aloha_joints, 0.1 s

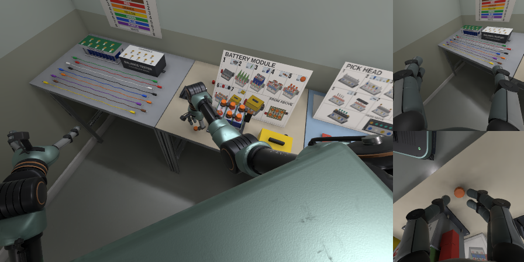R joints 29 -3 57 -2 -86 -14, 565 -214 51, -1 0 -100, 96 27 -1, 31, tips 0 -24 145, 12 23 147, -12 23 147. L joints -13 17 136 0 -55 92, 530 283 348, 93 4 -37, -5 -97 -25, 126, tips 0 75 145, 12 -74 147, -12 -74 147. Torso joints 935. Base. Camera 116 -26 801, 47 -20 -86, -39 -92 0
[-0.225, 0.301, 2.368, 0.003, -0.954, 1.609, 1.00, 0.000, 0.075, 0.145, 0.012, -0.074, 0.147, -0.012, -0.074, 0.147, 0.505, -0.046, 0.995, -0.040, -1.504, -0.252, 0.24, 0.000, -0.024, 0.145, 0.012, 0.023, 0.147, -0.012, 0.023, 0.147, 0.935, 0.000, 0.000, 0.000]

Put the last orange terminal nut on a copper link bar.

[-0.225, 0.301, 2.368, 0.003, -0.954, 1.609, 1.00, 0.000, 0.075, 0.145, 0.012, -0.074, 0.147, -0.012, -0.074, 0.147, 0.514, -0.045, 0.930, -0.039, -1.447, -0.250, 0.24, 0.000, -0.024, 0.145, 0.012, 0.023, 0.147, -0.012, 0.023, 0.146, 0.935, 0.000, 0.000, 0.000]
